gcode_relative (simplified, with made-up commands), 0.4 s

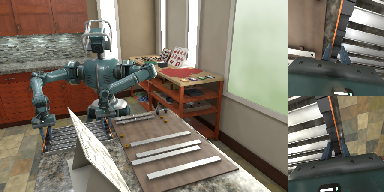R 605 -161 947, 0 0 -100, 41 -91 0, 26. L 472 134 949, 0 0 -100, 40 -91 0, 26. Base. Camera 1572 480 1524, -94 -10 -33, -10 99 -3

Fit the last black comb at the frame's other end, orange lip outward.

T1 G91 G1 X0.5 Y0.0 Z-0.2 A0.0 B0.0 C0.0 S39.1
T2 G91 G1 X0.1 Y0.0 Z-0.3 A0.0 B0.0 C0.0 S39.1
